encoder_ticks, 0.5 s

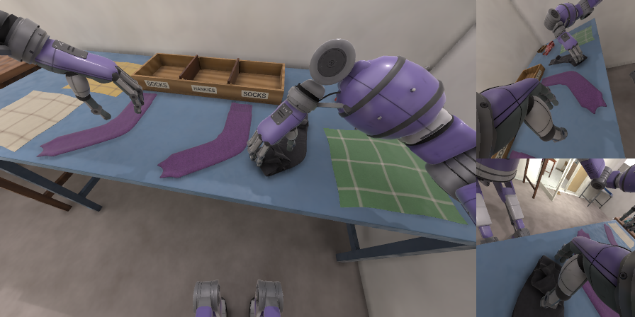R joints 97 41 -57 105 98 -90 -53, 456 -97 38, 4 -10 -99, -38 92 -11, 83, tips 15 -2 125, 21 96 126, 4 96 126, -13 96 122. L joints 90 61 -29 100 100 -91 -33, 502 270 143, 0 0 -100, -40 92 0, 50, tips 15 -14 124, 21 -79 125, 4 -79 125, -12 -79 122. Torso joints 282. Base. Head 0 54. Camera 196 0 374, 59 0 -81, 0 -100 0
3156,2513,1394,3239,3163,1024,1440,83,15,-2,125,21,96,126,4,96,126,-13,96,122,3073,2745,1718,3190,3184,1015,1670,50,15,-14,124,21,-79,125,4,-79,125,-12,-79,122,282,0,0,2048,2048,2662

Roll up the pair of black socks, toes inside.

3119,2521,1397,3225,3162,1053,1402,83,15,-2,125,21,96,126,4,96,126,-13,97,122,3073,2744,1718,3189,3184,1015,1670,50,15,-14,124,21,-80,125,4,-79,125,-12,-79,122,282,0,0,2048,2047,2662
